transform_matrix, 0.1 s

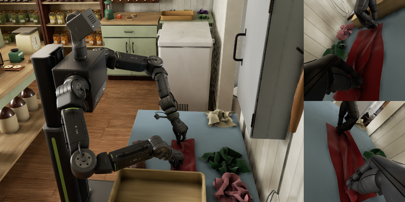R 505 -219 787, 4 4 -100, 69 72 6, 0, tips 11 37 105, 19 38 104, 3 45 106, -9 36 47, -18 35 43. L 516 -24 786, 3 -4 -100, -70 72 -5, 0, tips 12 -39 105, 21 -39 105, 2 -40 105, -8 -36 46, -18 -35 42. Base. Camera 561 -1253 1675, -13 87 -47, 99 13 -3
right matrix: -0.720 0.693 0.043 0.505 0.694 0.719 0.037 -0.219 -0.005 0.056 -0.998 0.787; gripper: 0.000; thumb: 0.011 0.037 0.105; index: 0.019 0.038 0.104; middle: 0.003 0.045 0.106; ring: -0.009 0.036 0.047; little: -0.018 0.035 0.043
left matrix: -0.716 -0.697 0.033 0.516 -0.698 0.715 -0.039 -0.024 0.003 -0.051 -0.999 0.786; gripper: 0.000; thumb: 0.012 -0.039 0.105; index: 0.021 -0.039 0.105; middle: 0.002 -0.040 0.105; ring: -0.008 -0.036 0.046; little: -0.018 -0.035 0.042
base: 0.000 0.000 0.000

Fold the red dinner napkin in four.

right matrix: -0.720 0.693 0.042 0.505 0.694 0.719 0.033 -0.218 -0.008 0.053 -0.999 0.785; thumb: 0.014 0.053 0.098; index: 0.018 0.033 0.102; middle: 0.004 0.035 0.101
left matrix: -0.716 -0.697 0.033 0.515 -0.698 0.715 -0.038 -0.023 0.003 -0.050 -0.999 0.785; thumb: 0.014 -0.053 0.099; index: 0.017 -0.032 0.101; middle: 0.004 -0.033 0.101
